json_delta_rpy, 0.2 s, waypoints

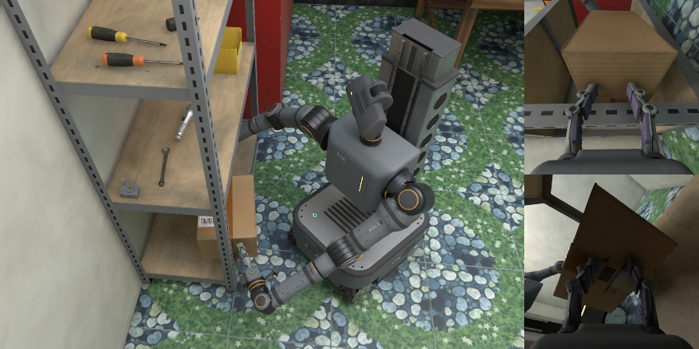R 350 -471 271, 59 81 -3, 37 -31 -88, 53. L 483 -158 278, -28 -96 -3, -2 4 -100, 54. Camera 940 591 1812, -38 -50 -78, -78 63 -2

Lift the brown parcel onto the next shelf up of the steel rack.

{"right": {"position": {"x": 3.6, "y": 10.4, "z": 30.0}, "rotation": {"roll": 0.8, "pitch": -0.8, "yaw": 1.4}, "grip": 0.46}, "left": {"position": {"x": -4.4, "y": -11.4, "z": 30.1}, "rotation": {"roll": -1.1, "pitch": 0.3, "yaw": 0.3}, "grip": 0.47}}
